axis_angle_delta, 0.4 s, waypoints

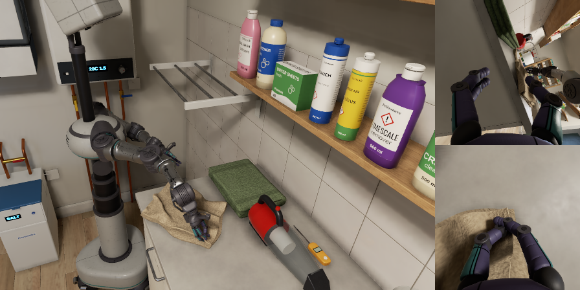R 254 -667 33, 29 -44 -85, -80 -60 3, 0, tips 0 0 95, 8 -11 92, -8 4 98. L 321 -176 23, 38 -92 -8, -43 -25 87, 45, tips 0 29 96, 8 -28 97, -8 -28 97. Camera -66 -1328 843, 40 76 -51, 90 -43 6

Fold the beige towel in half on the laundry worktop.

right position: -0.7 -0.6 -0.1; thumb: 0.0 1.8 -1.3; index: 0.0 -0.6 -0.4; middle: 0.0 -2.0 -1.2
left position: 0.0 0.0 0.0; rotation: -0.47 -0.82 0.33 0.2; gripper: 4.6; thumb: 0.0 0.0 0.0; index: 0.0 0.0 0.0; middle: 0.0 0.0 0.0
